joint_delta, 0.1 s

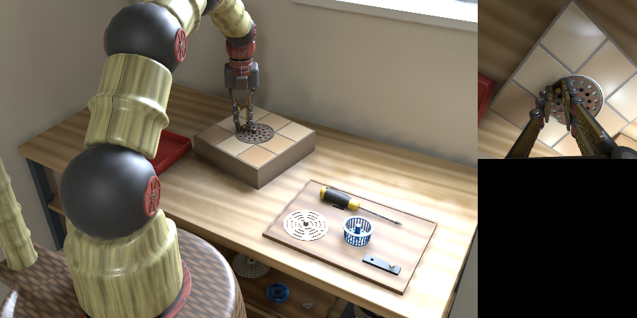R joints -22 52 23 51 0 53 167, 743 285 90, 0 0 -100, 57 -82 0, 17. Torso joints 322. Base. Camera -290 -450 849, 66 48 -57, 57 -82 -3

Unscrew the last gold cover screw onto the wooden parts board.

R502498501502505496460491 B500500500
